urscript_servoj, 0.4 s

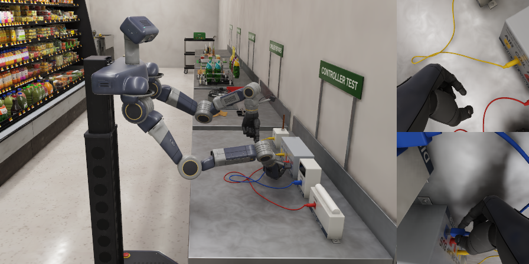R joints 10 46 -23 53 55 -64 137, 701 -53 46, 66 75 -7, -17 5 -98, 1, tips 13 35 124, 16 58 125, 7 45 62, -10 43 56, -22 42 51. L joints 7 67 -41 64 36 -115 129, 593 86 127, 13 -54 -83, 8 -83 55, 11, tips 15 -28 125, 15 -65 126, 7 -44 74, -10 -41 66, -21 -39 60. Torso joints 569. Base. Camera 306 -1646 706, 1 95 -30, 100 0 1
servoj([0.1739, 0.7976, -0.4018, 0.9230, 0.9624, -1.1117, 2.3922]) # right
rq_move(252) # right
set_thumb([0.013, 0.035, 0.124]) # right
set_index([0.016, 0.058, 0.125]) # right
set_middle([0.007, 0.045, 0.062]) # right
set_ring([-0.010, 0.043, 0.056]) # right
set_little([-0.022, 0.042, 0.051]) # right
servoj([0.1293, 1.1624, -0.7219, 1.1113, 0.6349, -2.0147, 2.2533]) # left
rq_move(225) # left
set_thumb([0.015, -0.028, 0.125]) # left
set_index([0.015, -0.065, 0.126]) # left
set_middle([0.007, -0.044, 0.074]) # left
set_ring([-0.010, -0.041, 0.066]) # left
set_little([-0.021, -0.039, 0.060]) # left
set_torso([0.569])
set_base([0.000, 0.000, 0.0000])

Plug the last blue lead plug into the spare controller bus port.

servoj([0.1623, 0.8243, -0.3982, 0.8844, 0.9664, -1.1075, 2.3878]) # right
rq_move(255) # right
set_thumb([0.017, 0.055, 0.117]) # right
set_index([0.019, 0.040, 0.118]) # right
set_middle([0.007, 0.045, 0.063]) # right
set_ring([-0.010, 0.042, 0.056]) # right
set_little([-0.021, 0.041, 0.051]) # right
servoj([0.1285, 1.1633, -0.7221, 1.1067, 0.6349, -2.0125, 2.2516]) # left
rq_move(224) # left
set_middle([0.006, -0.044, 0.074]) # left
set_ring([-0.010, -0.041, 0.067]) # left
set_base([0.000, 0.000, 0.0004])
